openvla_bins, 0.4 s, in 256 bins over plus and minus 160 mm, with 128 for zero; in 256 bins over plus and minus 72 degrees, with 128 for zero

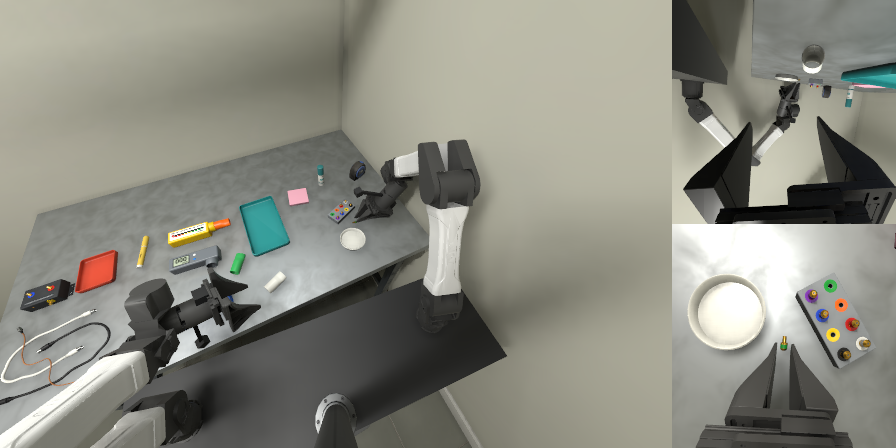R 80 -21 824, -47 61 64, -28 -79 54, 16. L -223 191 585, 75 -30 58, -65 -49 58, 75. Camera 695, 0 -56 -83

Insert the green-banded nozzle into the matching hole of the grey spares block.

128 131 132 128 128 128 54 128 128 128 128 128 128 255
